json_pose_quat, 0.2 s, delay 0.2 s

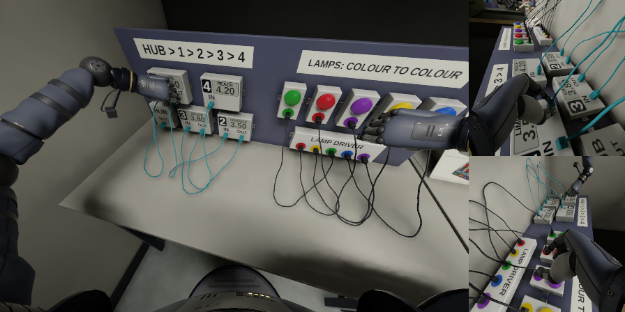R 424 -348 1059, 72 -18 -67, 25 97 1, 18, tips 15 24 124, 15 70 125, 7 44 74, -10 41 66, -21 39 60. L 678 226 1023, 71 -22 -67, 26 96 -4, 4, tips 18 -33 124, 17 -59 126, 7 -45 63, -10 -43 56, -22 -42 51. Base. Head 0 48. Camera 128 0 1322, 67 0 -74, 0 -100 0
{"right": {"position": [0.424, -0.348, 1.059], "rotation": [0.403, 0.118, 0.906, -0.049], "gripper": 0.018, "thumb": [0.015, 0.024, 0.124], "index": [0.015, 0.070, 0.125], "middle": [0.007, 0.044, 0.074], "ring": [-0.010, 0.041, 0.066], "little": [-0.021, 0.039, 0.060]}, "left": {"position": [0.678, 0.226, 1.023], "rotation": [0.400, 0.113, 0.907, -0.072], "gripper": 0.004, "thumb": [0.018, -0.033, 0.124], "index": [0.017, -0.059, 0.126], "middle": [0.007, -0.045, 0.063], "ring": [-0.010, -0.043, 0.056], "little": [-0.022, -0.042, 0.051]}, "base": [0.000, 0.000, 0.000], "head": [0.001, 0.838]}

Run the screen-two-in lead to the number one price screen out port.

{"right": {"position": [0.425, -0.348, 1.058], "index": [0.015, 0.069, 0.126], "middle": [0.007, 0.044, 0.075], "ring": [-0.010, 0.041, 0.065]}, "left": {"position": [0.690, 0.228, 1.022], "rotation": [0.401, 0.112, 0.906, -0.071], "gripper": 0.000, "thumb": [0.021, -0.069, 0.107], "index": [0.024, -0.023, 0.106], "ring": [-0.010, -0.042, 0.056], "little": [-0.021, -0.041, 0.051]}}
